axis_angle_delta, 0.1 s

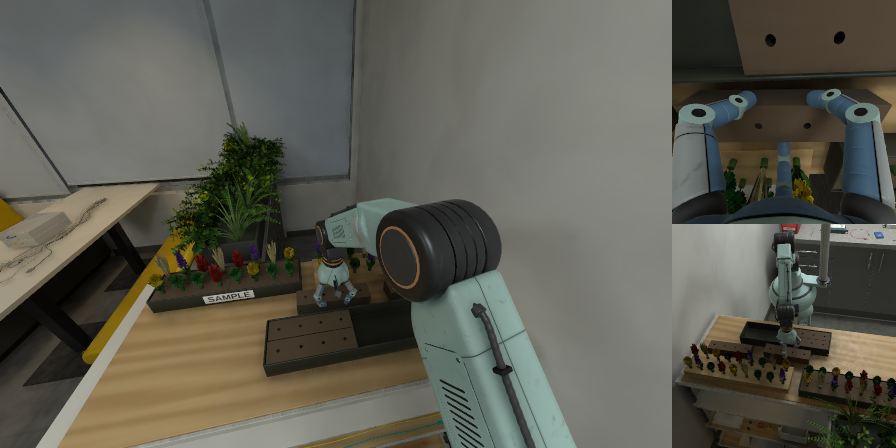R 534 108 75, 0 0 -100, 54 84 0, 71, tips 0 -44 146, 35 17 146, -42 24 147. Base. Camera 61 193 660, 82 -16 -54, -19 -98 0

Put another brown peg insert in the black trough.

position: -0.3 -0.4 4.6; gripper: 5.6; thumb: 0.0 0.5 -0.1; index: -0.8 -0.1 -0.1; middle: 1.2 -0.7 -0.2
base: 0.0 0.0 0.0
